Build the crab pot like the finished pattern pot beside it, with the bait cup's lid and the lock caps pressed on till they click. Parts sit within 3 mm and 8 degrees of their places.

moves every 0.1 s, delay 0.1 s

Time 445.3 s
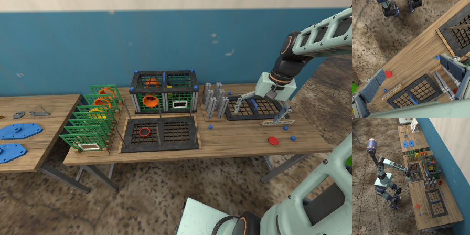C549 R582608344500600500408500539138e554504267 E522549

hold
R500497500
R500491500e500491500
R500483500e500482500
R500477500e500478500
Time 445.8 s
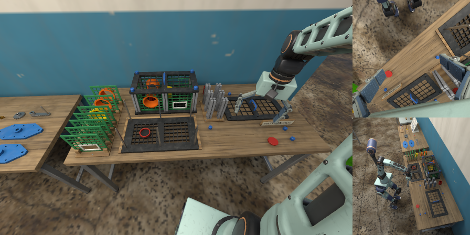C549 R582607344500600500408500539138e554505267 E522549

R500474500e499478499
R500476500e500479499
R500479500e500480500
R500482500e500481501
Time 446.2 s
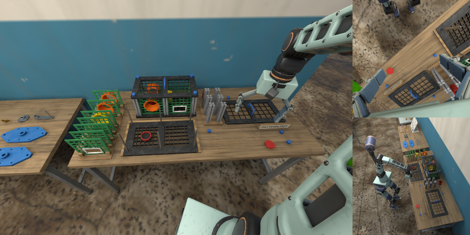C549 R582606344500600500408500539138e554504267 E522549

R500484500e501481501
R500490500e502484502
hold
hold
